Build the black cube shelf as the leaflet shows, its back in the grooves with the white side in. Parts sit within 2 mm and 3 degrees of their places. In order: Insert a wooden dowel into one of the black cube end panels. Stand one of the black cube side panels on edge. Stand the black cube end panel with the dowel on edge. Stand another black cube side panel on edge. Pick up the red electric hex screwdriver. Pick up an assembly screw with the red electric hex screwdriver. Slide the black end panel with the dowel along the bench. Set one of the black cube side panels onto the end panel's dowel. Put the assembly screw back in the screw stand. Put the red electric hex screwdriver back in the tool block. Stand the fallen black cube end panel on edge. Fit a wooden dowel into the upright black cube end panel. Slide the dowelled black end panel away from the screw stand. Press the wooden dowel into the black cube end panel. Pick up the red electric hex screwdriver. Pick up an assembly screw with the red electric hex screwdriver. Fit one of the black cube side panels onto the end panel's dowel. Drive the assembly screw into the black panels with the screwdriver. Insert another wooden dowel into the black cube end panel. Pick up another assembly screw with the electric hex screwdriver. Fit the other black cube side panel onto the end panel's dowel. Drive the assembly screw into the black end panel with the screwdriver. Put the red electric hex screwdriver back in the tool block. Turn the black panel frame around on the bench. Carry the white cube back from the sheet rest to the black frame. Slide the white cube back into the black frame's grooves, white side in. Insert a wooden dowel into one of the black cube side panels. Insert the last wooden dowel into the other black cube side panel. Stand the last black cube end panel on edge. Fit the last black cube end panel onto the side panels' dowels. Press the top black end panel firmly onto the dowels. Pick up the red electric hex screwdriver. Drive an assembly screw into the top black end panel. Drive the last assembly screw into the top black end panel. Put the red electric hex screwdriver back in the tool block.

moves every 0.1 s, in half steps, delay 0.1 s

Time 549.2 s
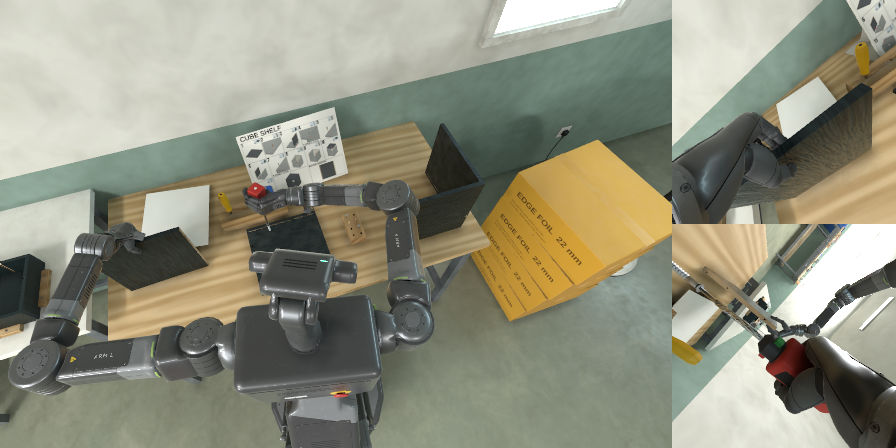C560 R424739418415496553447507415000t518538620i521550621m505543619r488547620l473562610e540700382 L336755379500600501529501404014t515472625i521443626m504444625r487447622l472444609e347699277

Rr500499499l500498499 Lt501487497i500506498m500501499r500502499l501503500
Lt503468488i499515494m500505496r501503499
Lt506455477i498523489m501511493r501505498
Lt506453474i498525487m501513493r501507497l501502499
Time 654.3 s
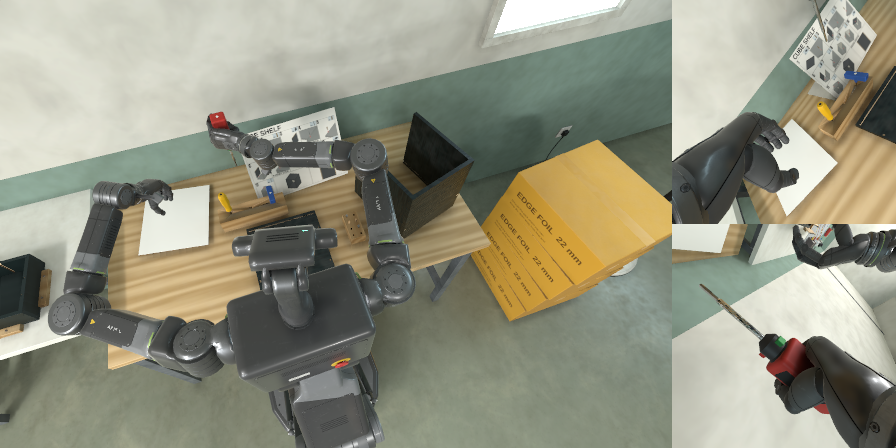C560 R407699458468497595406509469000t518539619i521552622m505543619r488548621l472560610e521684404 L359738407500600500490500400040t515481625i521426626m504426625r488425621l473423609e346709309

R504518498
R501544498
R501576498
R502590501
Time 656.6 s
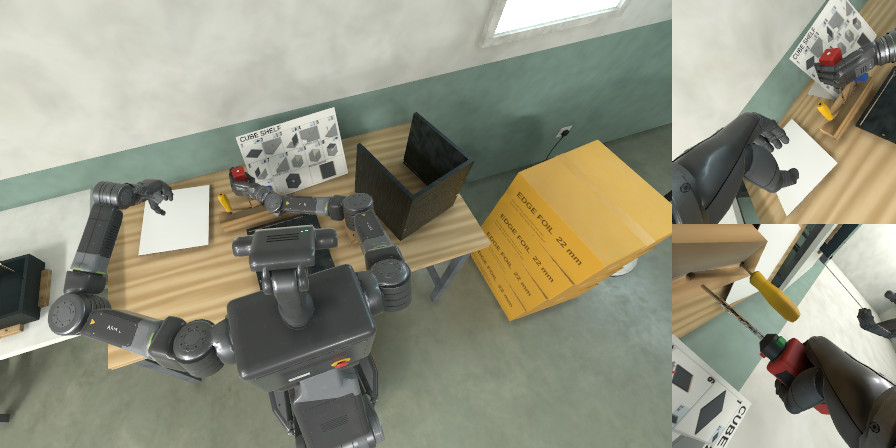C560 R406762459468498595406510469000t517539619i520552622m505543619r488546619l471559610e515735397 L359738407500600500490500400040t515481625i521426626m504426625r488425621l473423609e346709309

hold
hold
Ri500478489r500500501
hold
hold
Rr500502501
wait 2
R501506498t501527487i500479490r500499499l505495499
R500518500498500499500
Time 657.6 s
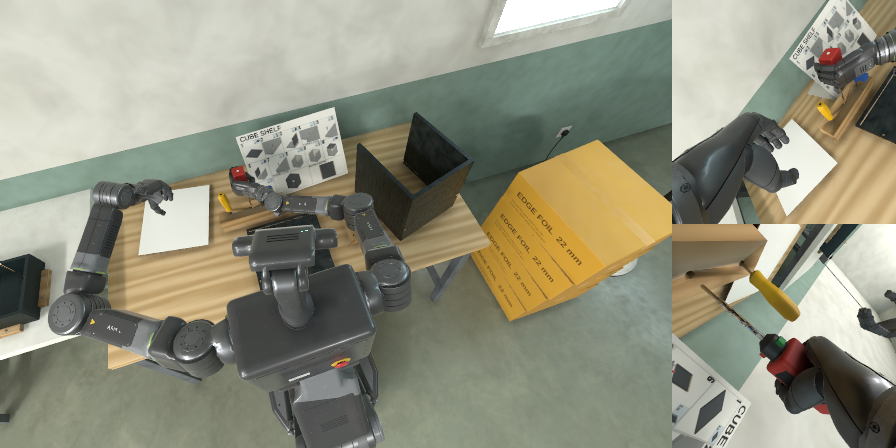C560 R406761459468498595406510469000t517539619i520551622m505543619r488549621l471559610e515735397 L359738407500600500490500400040t515481625i521426626m504426625r488425621l473423609e346709309

R498526499
R500526500r500499499l502497499
R501516498
hold
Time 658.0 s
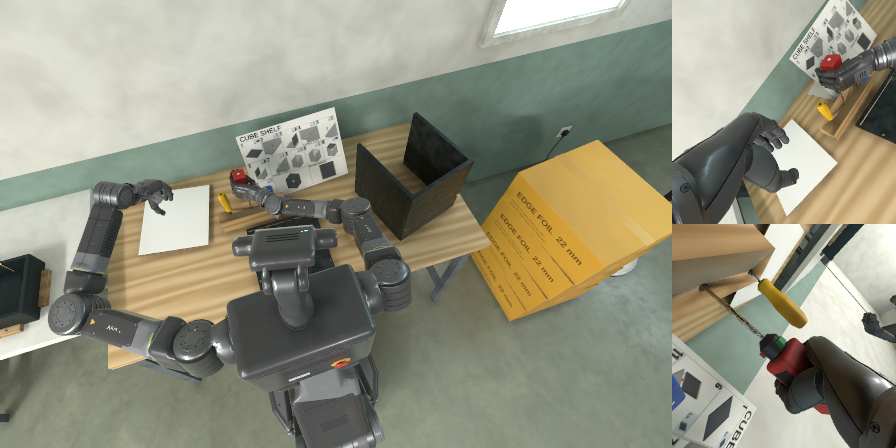C560 R405766459468498595406510469000t518539619i520552622m505543619r488547620l473560610e514738395 L359738407500600500490500400040t515481625i521426626m504426625r488425621l473423609e346709309

hold
hold
R504508498
R504522498
R503540497
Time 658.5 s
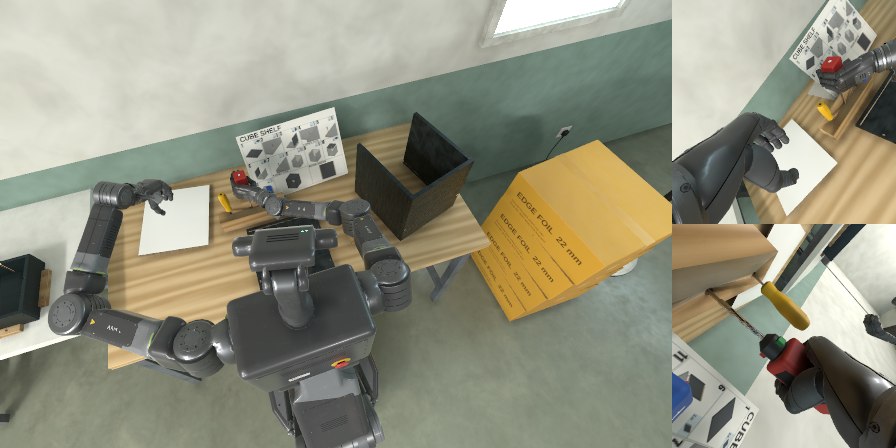C560 R405768459468498595406510469000t518539619i520552622m505543619r488547620l472560609e513740395 L359738407500600500490500400040t515481625i521426626m504426625r488425621l473423609e346709309

R503546497
R503546497
R504538498l501497499
R503526500
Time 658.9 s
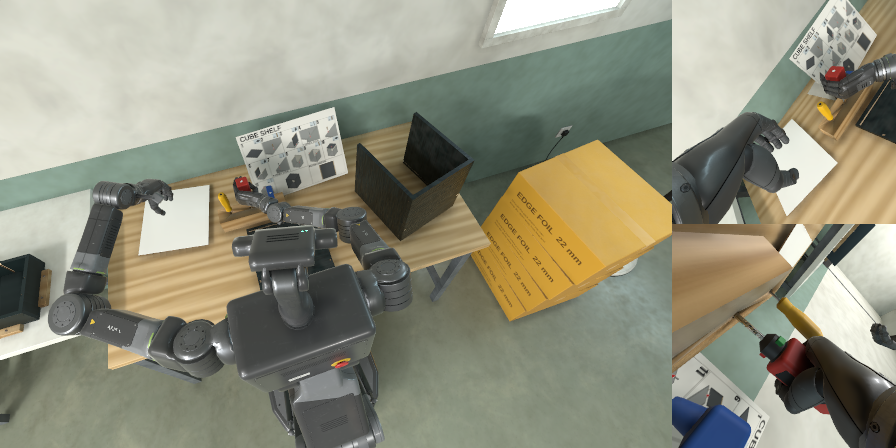C560 R406777459468498595406510469000t518539619i520552622m505543619r488547620l472560609e511744391 L359738407500600500490500400040t515481625i521426626m504426625r488425621l473423609e346709309

R503520497498502499500
hold
R503502497
hold
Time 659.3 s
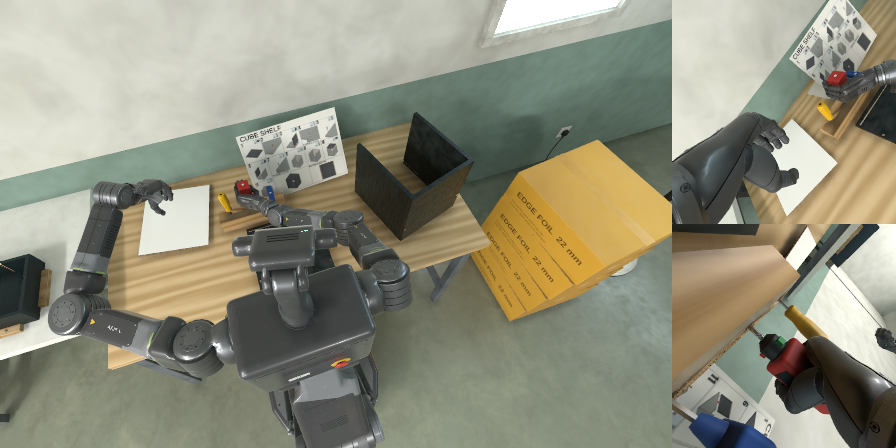C560 R406781459469498595405510470000t517539619i519552622m505543619r488547620l472559609e508746389 L359738407500600500490500400040t515481625i521426625m504426625r488425621l473423609e346709309

hold
R503498500500500500500t500521492i500483493l501498500
Rt500507498i500494498l500499500
Rt500500499i499500500m500501500r500501500l500501500
Rt500500499i499500499m500502500r500502500
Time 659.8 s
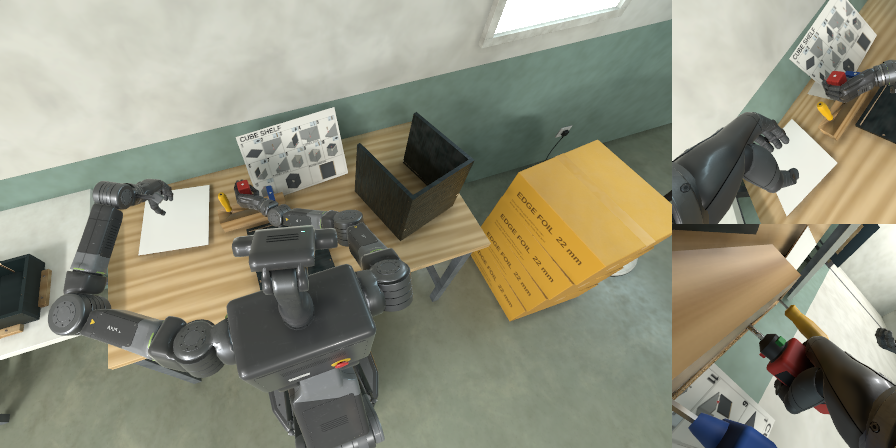C560 R406781459469498595405510470000t517538619i520552622m505543619r488547620l472560609e508746389 L359738407500600500490500400040t515481625i521426626m504426625r488425621l473423609e346709309

Rt500500499i500500499m500503500r500503500l500502500
Rt500499500i500501500m500503501r500503500l500502500
Rt499493502i501508501m500511503r500510501l500507500
Rt498482504i501518502m500520504r500518502l501515500
